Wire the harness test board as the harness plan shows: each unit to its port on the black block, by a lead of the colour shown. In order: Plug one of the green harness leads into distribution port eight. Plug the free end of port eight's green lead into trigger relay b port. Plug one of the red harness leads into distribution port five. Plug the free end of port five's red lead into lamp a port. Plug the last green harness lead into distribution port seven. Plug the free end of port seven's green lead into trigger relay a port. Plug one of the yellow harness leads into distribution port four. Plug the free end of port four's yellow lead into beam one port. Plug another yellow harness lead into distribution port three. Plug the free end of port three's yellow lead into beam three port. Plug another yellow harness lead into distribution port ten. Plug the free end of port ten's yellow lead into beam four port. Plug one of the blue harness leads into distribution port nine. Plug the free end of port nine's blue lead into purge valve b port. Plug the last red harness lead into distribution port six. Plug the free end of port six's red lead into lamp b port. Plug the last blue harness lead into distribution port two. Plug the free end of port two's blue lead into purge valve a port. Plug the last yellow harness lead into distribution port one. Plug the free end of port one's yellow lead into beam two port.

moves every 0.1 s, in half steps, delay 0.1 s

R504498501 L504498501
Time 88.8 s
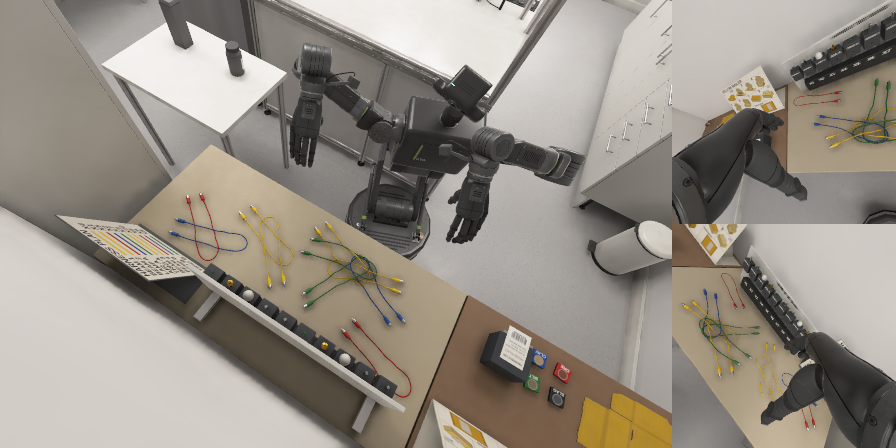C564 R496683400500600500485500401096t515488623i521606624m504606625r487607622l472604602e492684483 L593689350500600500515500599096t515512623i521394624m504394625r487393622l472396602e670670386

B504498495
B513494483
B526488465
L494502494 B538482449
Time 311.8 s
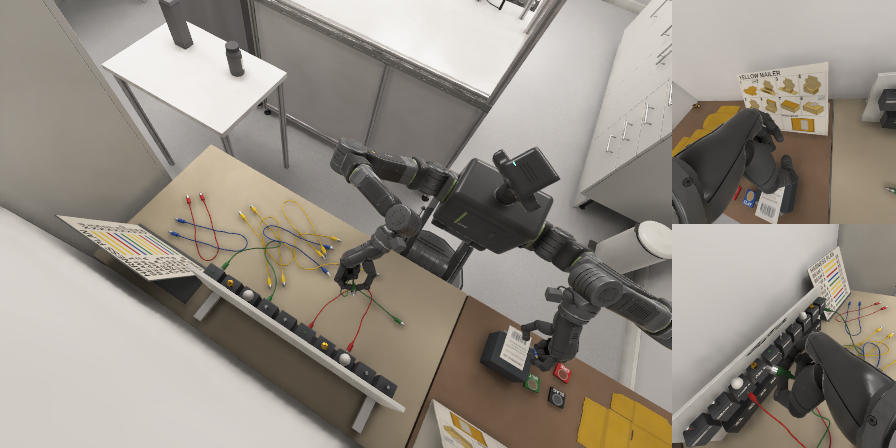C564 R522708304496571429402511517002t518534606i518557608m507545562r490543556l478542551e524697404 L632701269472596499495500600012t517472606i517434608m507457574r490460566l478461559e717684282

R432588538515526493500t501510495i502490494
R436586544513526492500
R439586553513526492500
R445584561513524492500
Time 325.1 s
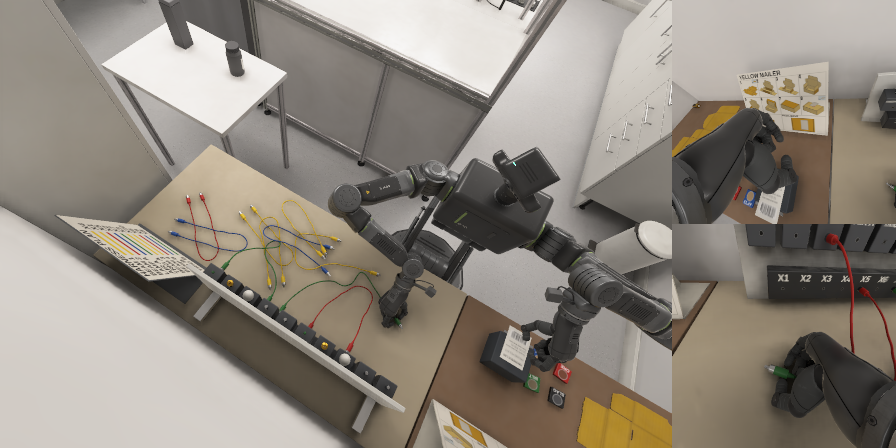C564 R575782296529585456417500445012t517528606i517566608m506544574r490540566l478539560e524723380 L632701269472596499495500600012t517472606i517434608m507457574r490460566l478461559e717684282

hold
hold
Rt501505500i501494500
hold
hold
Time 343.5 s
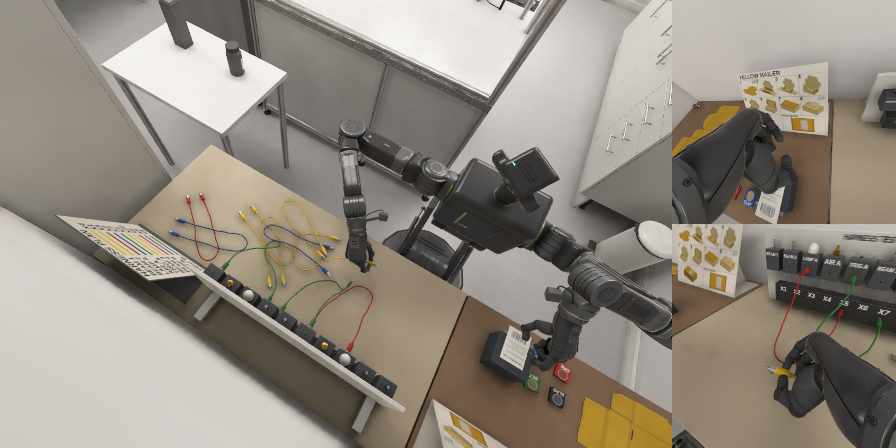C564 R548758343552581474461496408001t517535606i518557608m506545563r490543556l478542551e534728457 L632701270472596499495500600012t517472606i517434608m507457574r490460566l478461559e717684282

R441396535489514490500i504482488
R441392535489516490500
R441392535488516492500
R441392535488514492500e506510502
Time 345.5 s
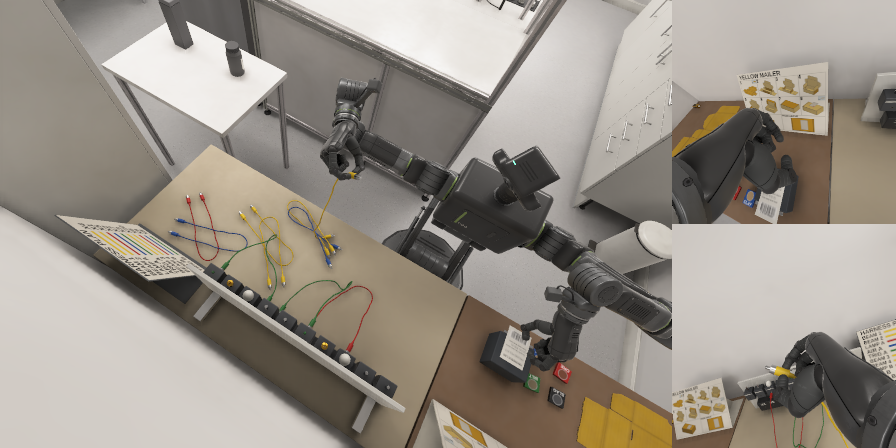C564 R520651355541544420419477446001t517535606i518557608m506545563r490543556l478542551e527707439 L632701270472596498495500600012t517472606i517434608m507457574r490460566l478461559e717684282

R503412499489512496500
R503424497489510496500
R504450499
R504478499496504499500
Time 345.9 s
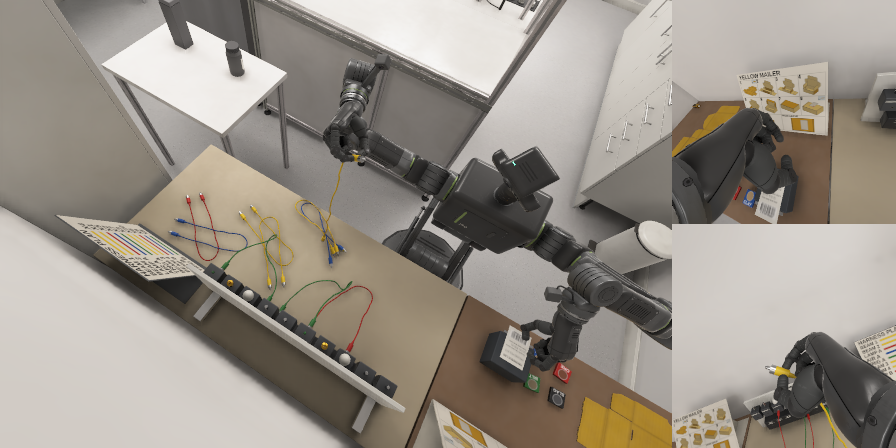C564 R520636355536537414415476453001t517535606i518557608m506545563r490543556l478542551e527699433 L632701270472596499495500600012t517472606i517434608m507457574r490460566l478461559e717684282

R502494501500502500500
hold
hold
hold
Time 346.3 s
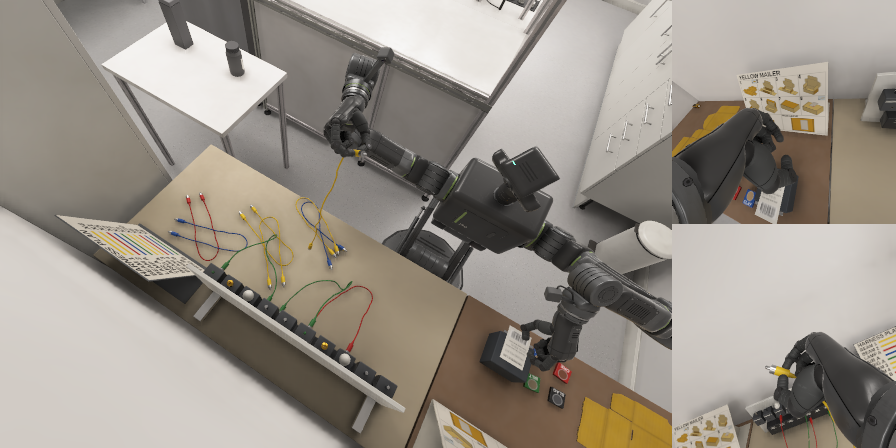C564 R520635355535536414414476455001t517535606i518557608m506545563r490543556l478542551e527698432 L632701270472596499495500600012t517472606i517434608m507457574r490460566l478461559e717684282

hold
hold
R506498500
hold
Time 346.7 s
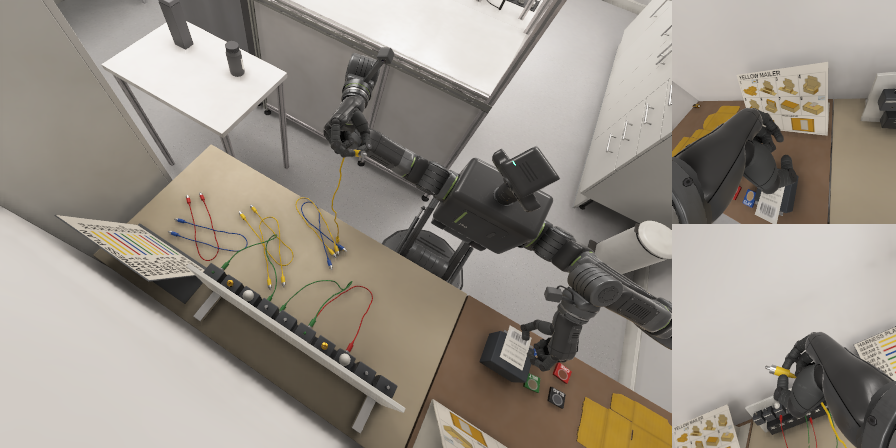C564 R520635355536536414414476455001t517535606i518557608m506545563r490543556l478542551e527699433 L632701270472596499495500600012t517472606i517434608m507457574r490460566l478461559e717684282

hold
hold
hold
hold
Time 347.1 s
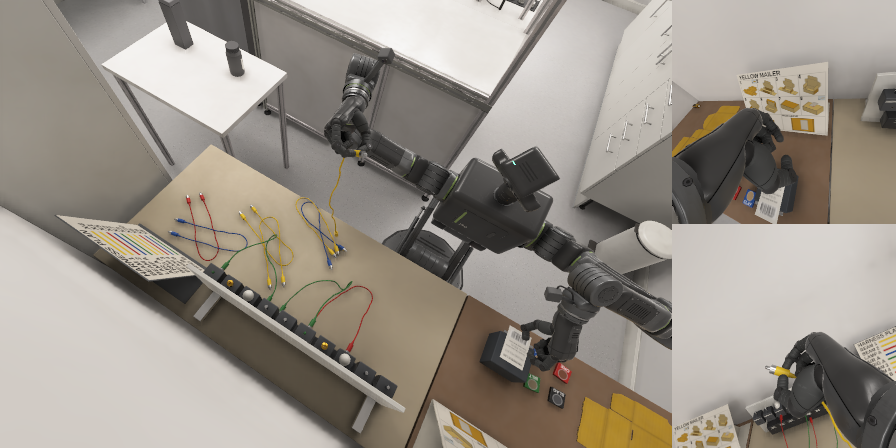C564 R520635355535536414414476455001t517535606i518557608m506545563r490543556l478542551e527699433 L632701270472596499495500600012t517472606i517434608m507457574r490460566l478461559e717684282

hold
hold
hold
hold
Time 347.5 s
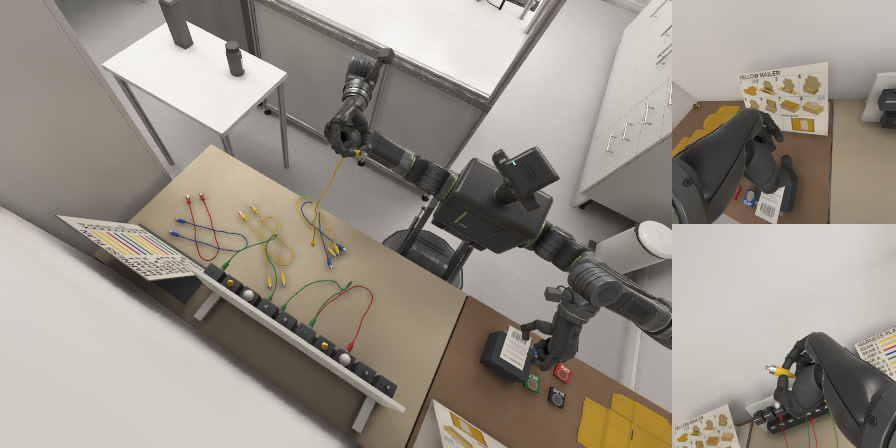C564 R520635355536536414414476455001t517535606i518557608m506545563r490543556l478542551e527699433 L632701270472596499495500600012t517472606i517434608m507457574r490460566l478461559e717684282

hold
hold
hold
hold
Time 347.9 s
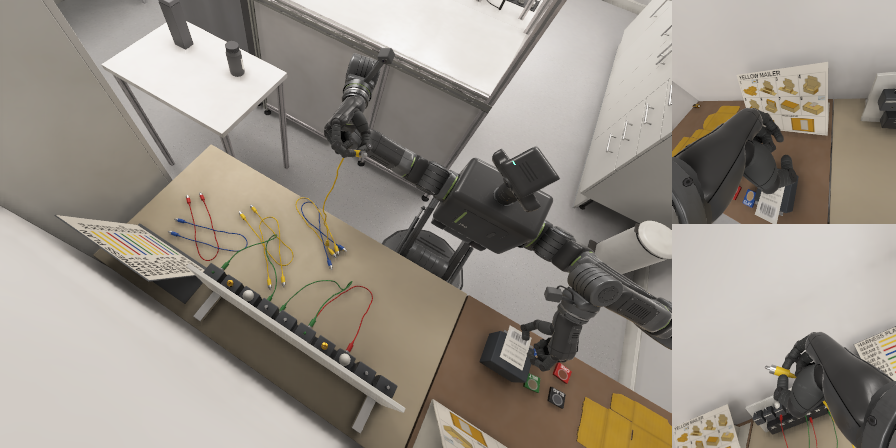C564 R520635355536536414414476455001t517535606i518557608m506545563r490543556l478542551e527699433 L632701270472596499495500600012t517472606i517434608m507457574r490460566l478461559e717684282

hold
hold
hold
hold
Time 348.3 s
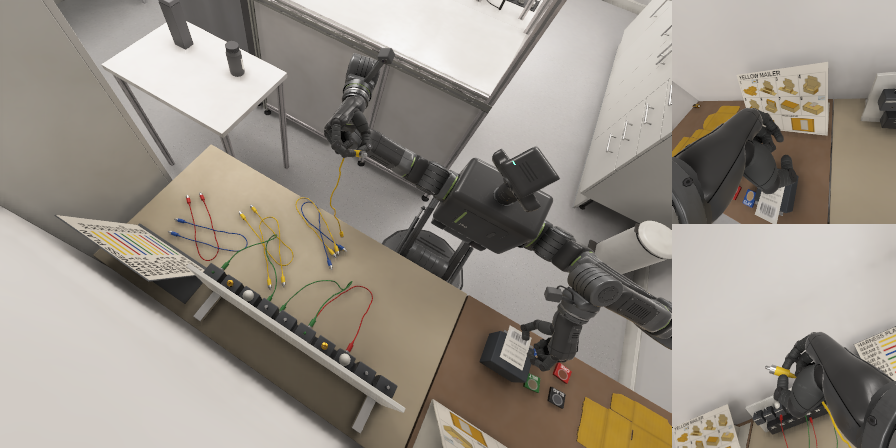C564 R520635355536536414414476455001t517535606i518557608m506545563r490543556l478542551e527699433 L632701270472596499495500600012t517472606i517434608m507457574r490460566l478461559e717684282

hold
hold
hold
hold
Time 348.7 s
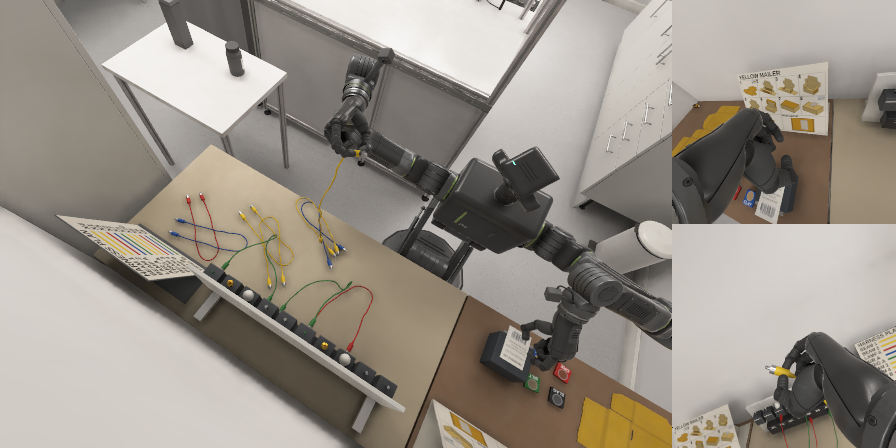C564 R520635355536536414414476455001t517535606i518557608m506545563r490543556l478542551e527699433 L632701270472596499495500600012t517472606i517434608m507457574r490460566l478461559e717684282

hold
hold
hold
hold
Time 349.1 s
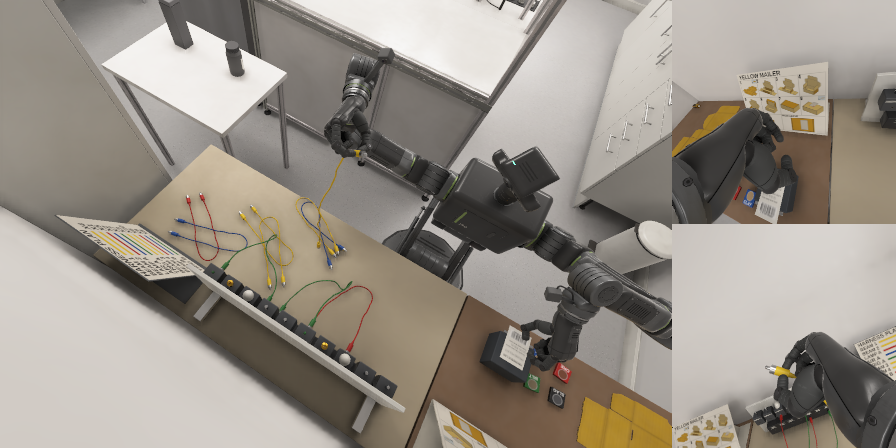C564 R520635355536536414414476454001t517535606i518557608m506545563r490543556l478542551e527699433 L632701270472596499495500600012t517472606i517434608m507457574r490460566l478461559e717684282

hold
hold
hold
hold
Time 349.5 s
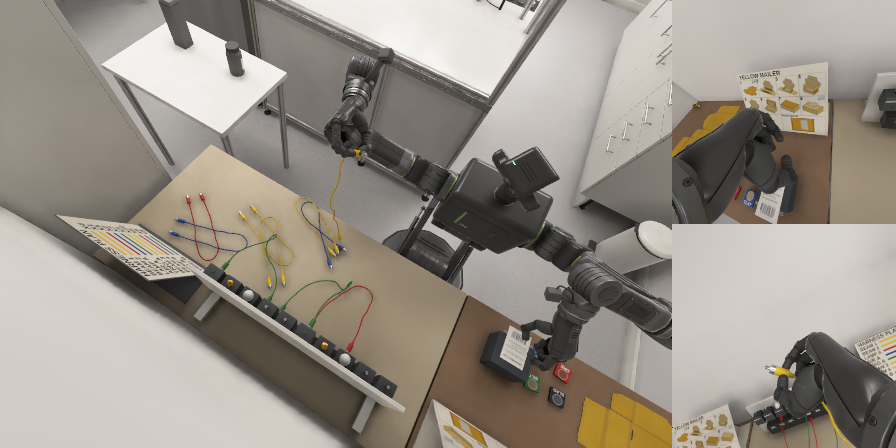C564 R520635355536536414414476454001t517535606i518557608m506545563r490543556l478542551e527699433 L632701270472596499495500600012t517472606i517434608m507457574r490460566l478461559e717684282

hold
hold
hold
hold
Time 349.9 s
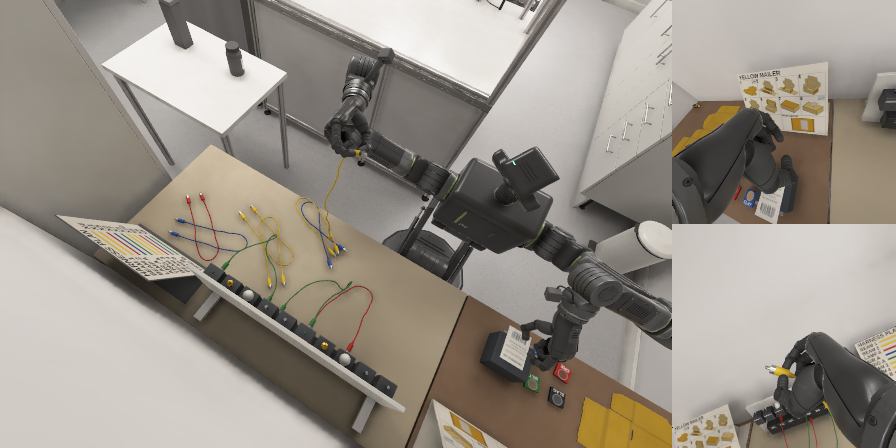C564 R520635355536536414414476455001t517535606i518557608m506545563r490543556l478542551e527699433 L632701270472596499495500600012t517472606i517434608m507457574r490460566l478461559e717684282

hold
hold
hold
hold
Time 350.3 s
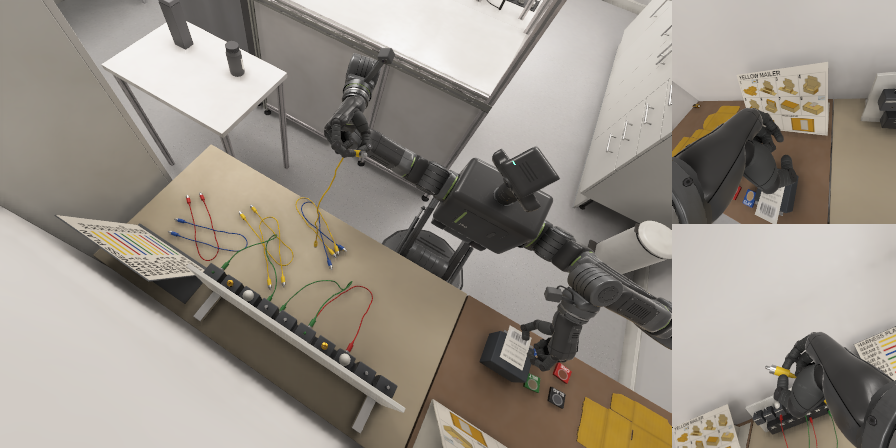C564 R520635355536536414414476455001t517535606i518557608m506545563r490543556l478542551e527699433 L632701270472596499495500600012t517472606i517434608m507457574r490460566l478461559e717684282

hold
hold
hold
hold
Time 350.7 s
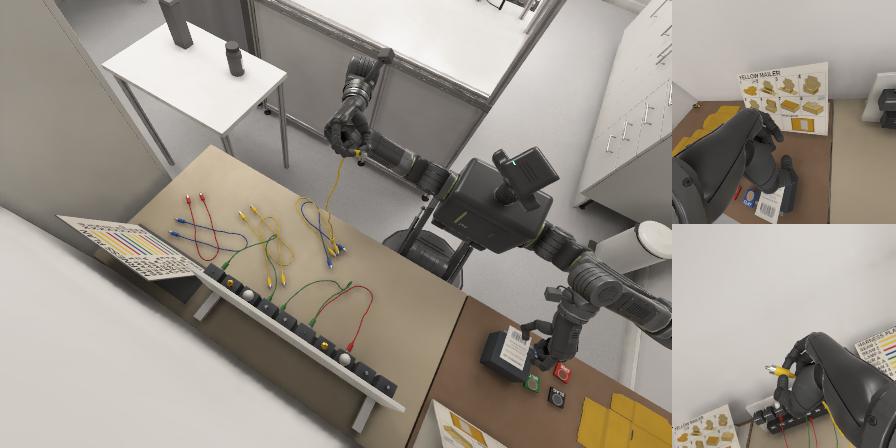C564 R520635355536536414414476454001t517535606i518557608m506545563r490543556l478542551e527699433 L632701270472596499495500600012t517472606i517434608m507457574r490460566l478461559e717684282

hold
hold
hold
hold
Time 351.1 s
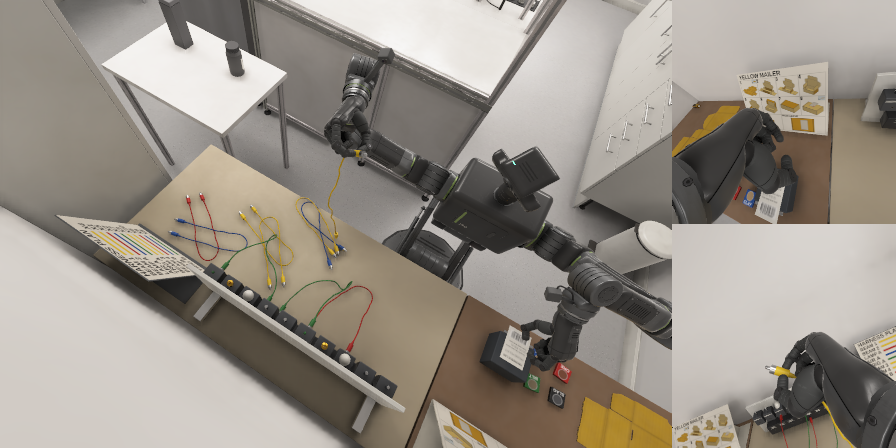C564 R520635355536536414414476455001t517535606i518557608m506545563r490543556l478542551e527699433 L632701270472596499495500600012t517472606i517434608m507457574r490460566l478461559e717684282

hold
hold
hold
hold
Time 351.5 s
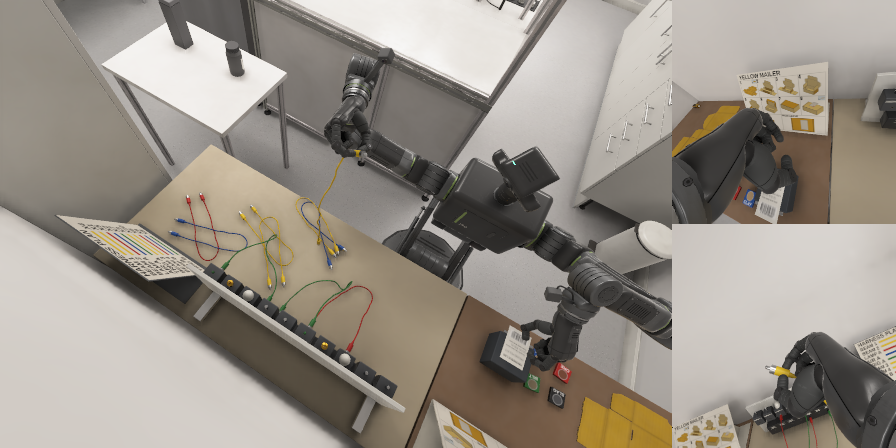C564 R520635355536536414414476455001t517535606i518557608m506545563r490543556l478542551e527699433 L632701270472596499495500600012t517472606i517434608m507457574r490460566l478461559e717684282

hold
hold
hold
hold
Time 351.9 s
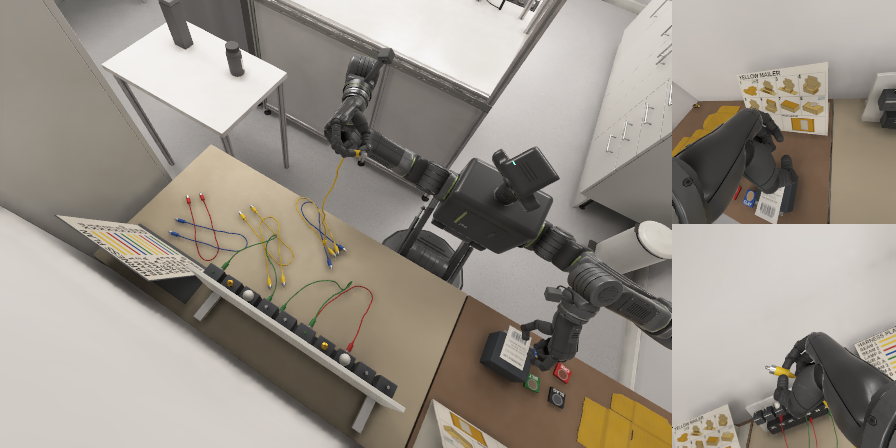C564 R520635355536536414414476454001t517535606i518557608m506545563r490543556l478542551e527699433 L632701270472596499495500600012t517472606i517434608m507457574r490460566l478461559e717684282

hold
hold
hold
hold
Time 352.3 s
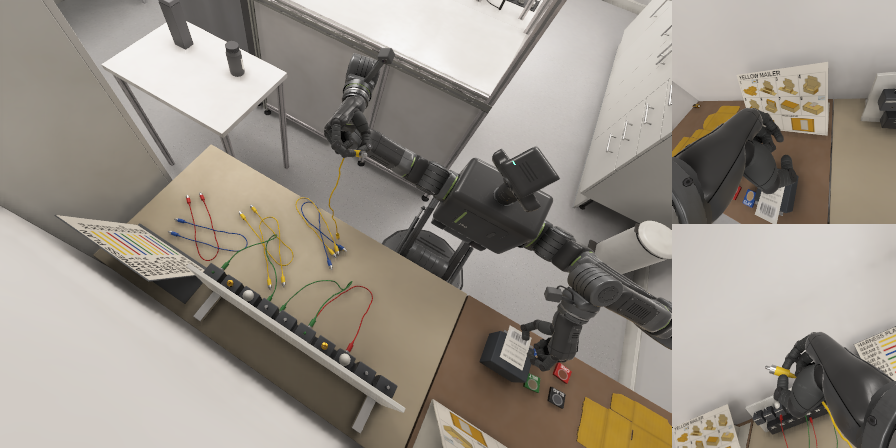C564 R520635355536536414414476455001t517535606i518557608m506545563r490543556l478542551e527699433 L632701270472596499495500600012t517472606i517434608m507457574r490460566l478461559e717684282

hold
hold
hold
hold
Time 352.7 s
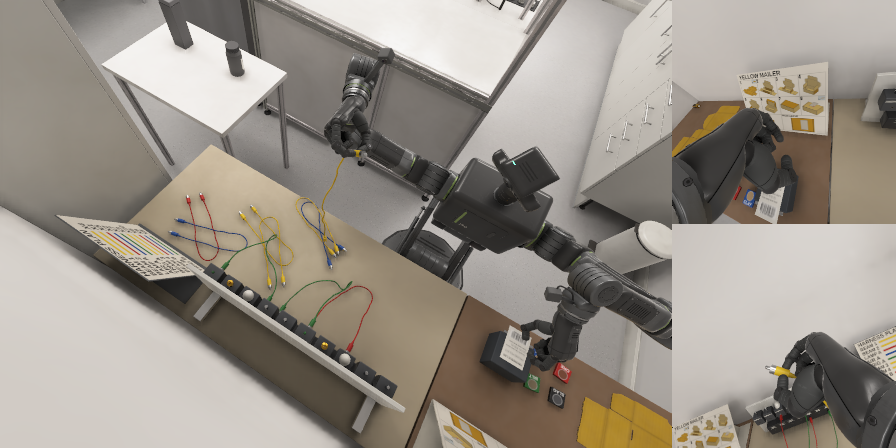C564 R520635355536536414414476455001t517535606i518557608m506545563r490543556l478542551e527699433 L632701270472596499495500600012t517472606i517434608m507457574r490460566l478461559e717684282

hold
hold
hold
hold
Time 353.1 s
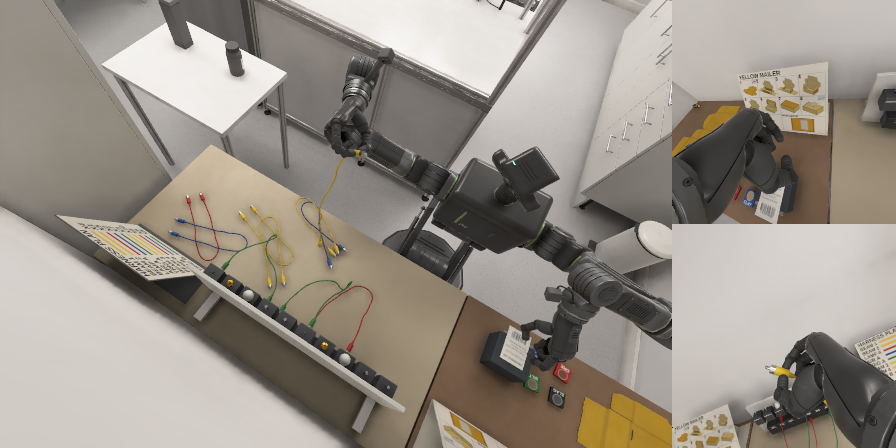C564 R520635355536536414414476455001t517535606i518557608m506545563r490543556l478542551e527699433 L632701270472596499495500600012t517472606i517434608m507457574r490460566l478461559e717684282

hold
hold
hold
hold
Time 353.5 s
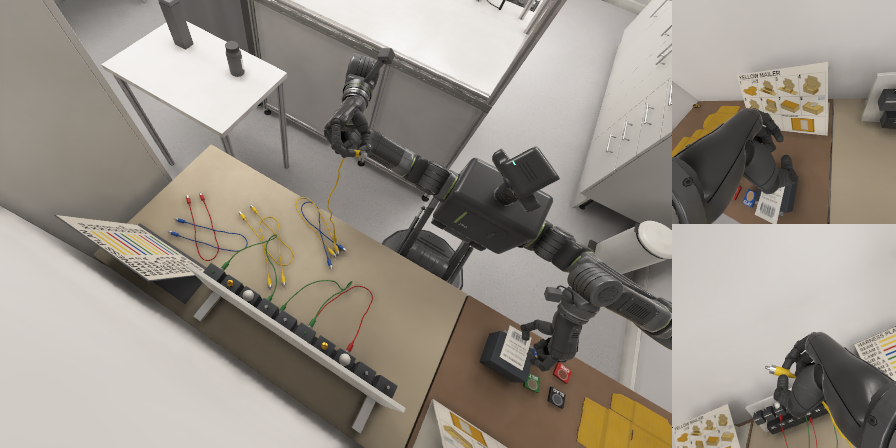C564 R520635355536536414414476455001t517535606i518557608m506545563r490543556l478542551e527699433 L632701270472596499495500600012t517472606i517434608m507457574r490460566l478461559e717684282

hold
hold
hold
hold
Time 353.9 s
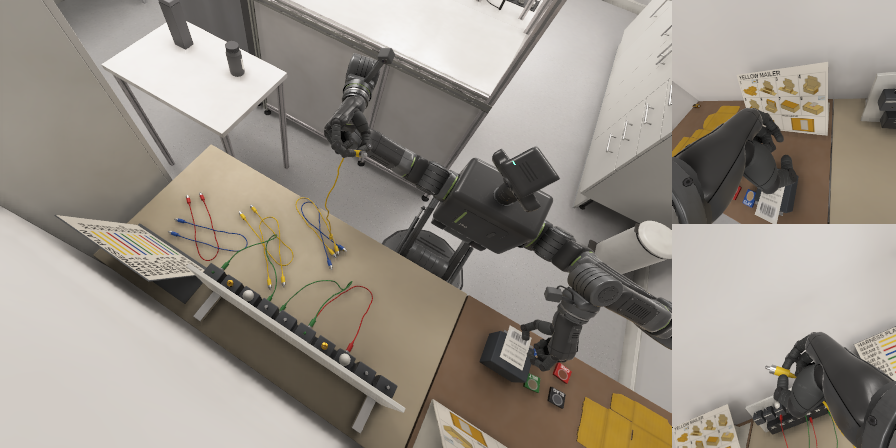C564 R520635355536536414414476455001t517535606i518557608m506545563r490543556l478542551e527699433 L632701270472596499495500600012t517472606i517434608m507457574r490460566l478461559e717684282

hold
hold
hold
hold
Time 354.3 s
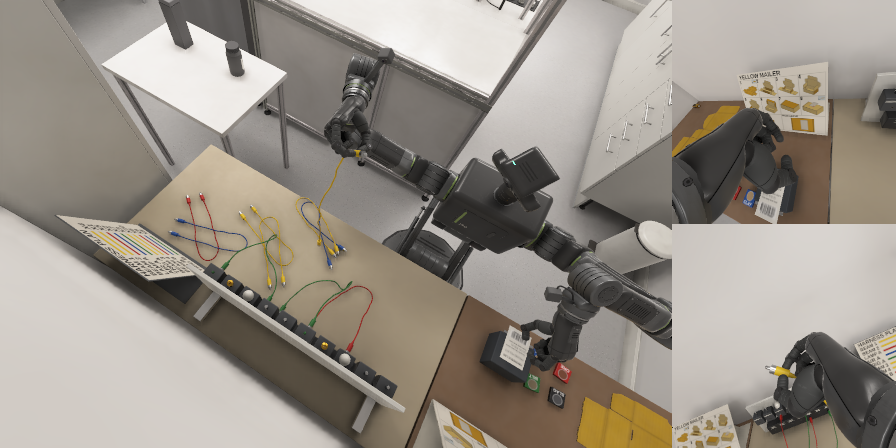C564 R520635355536536414414476455001t517535606i518557608m506545563r490543556l478542551e527699433 L632701270472596499495500600012t517472606i517434608m507457574r490460566l478461559e717684282

hold
hold
hold
hold
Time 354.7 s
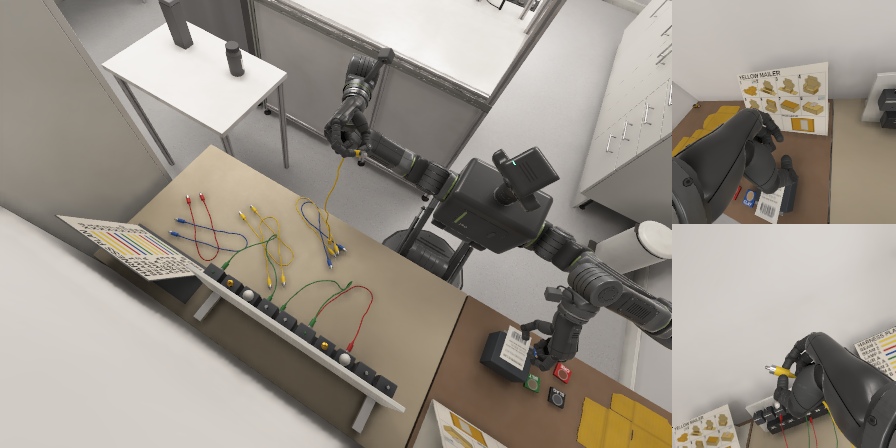C564 R520635355536536414414476454001t517535606i518557608m506545563r490543556l478542551e527699433 L632701270472596499495500600012t517472606i517434608m507457574r490460566l478461559e717684282

hold
hold
hold
hold
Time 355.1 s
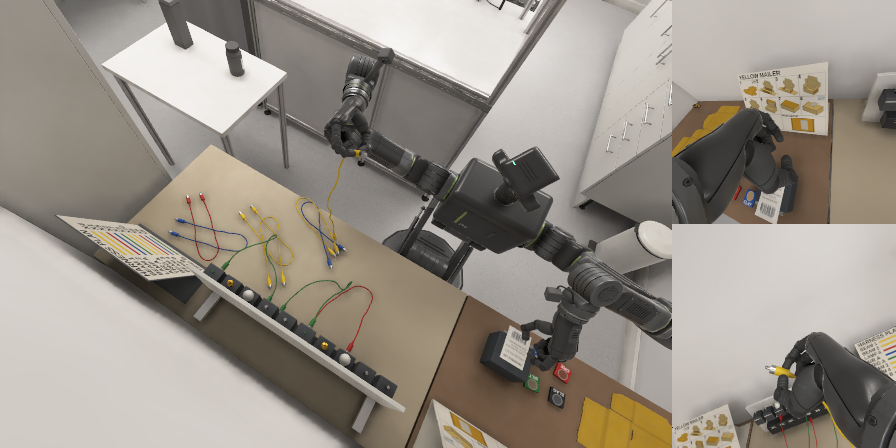C564 R520635355536536414414476455001t517535606i518557608m506545563r490543556l478542551e527699433 L632701270472596499495500600012t517472606i517434608m507457574r490460566l478461559e717684282

hold
hold
hold
hold
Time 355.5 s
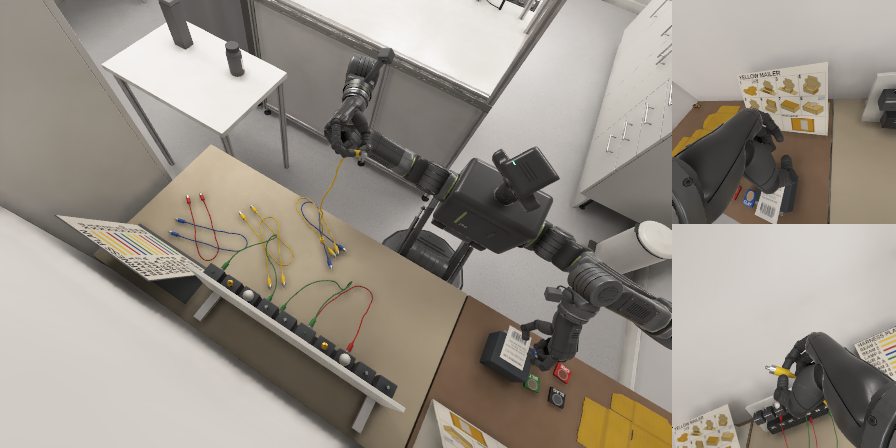C564 R520635355536536414414476455001t517535606i518557608m506545563r490543556l478542551e527699433 L632701270472596499495500600012t517472606i517434608m507457574r490460566l478461559e717684282

hold
hold
hold
hold
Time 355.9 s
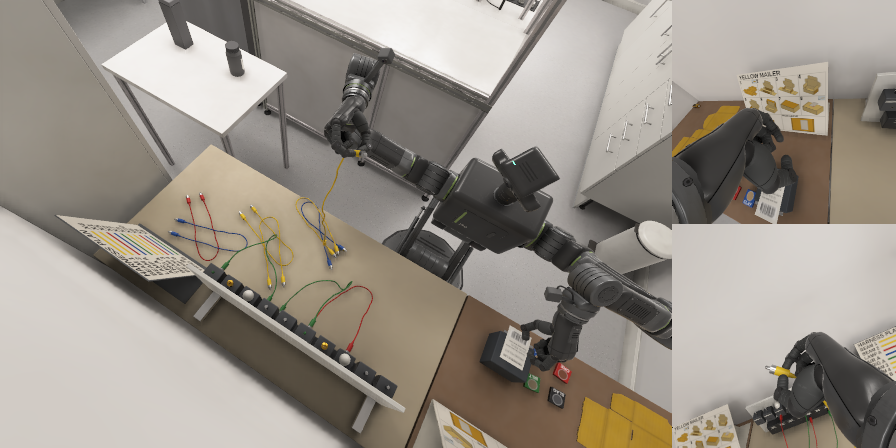C564 R520635355536536414414476454001t517535606i518557608m506545563r490543556l478542551e527699433 L632701270472596499495500600012t517472606i517434608m507457574r490460566l478461559e717684282

hold
hold
hold
hold
